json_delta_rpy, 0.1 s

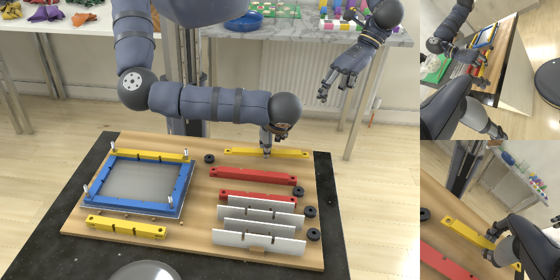R 443 -77 57, 0 0 -100, -77 64 0, 14, tips 15 33 124, 23 62 125, 6 62 125, -10 40 60, -21 40 54. L 440 180 146, 0 0 -100, 5 100 0, 96, tips 15 12 123, 24 -105 124, 6 -106 125, -10 -40 67, -21 -39 60. Base. Camera 930 -574 635, -65 43 -62, 56 83 -2

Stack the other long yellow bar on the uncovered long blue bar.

{"right": {"position": {"x": -0.2, "y": -0.4, "z": 1.7}, "grip": 0.00, "little": {"little_x": -0.4, "little_y": 1.0, "little_z": -1.3}}}
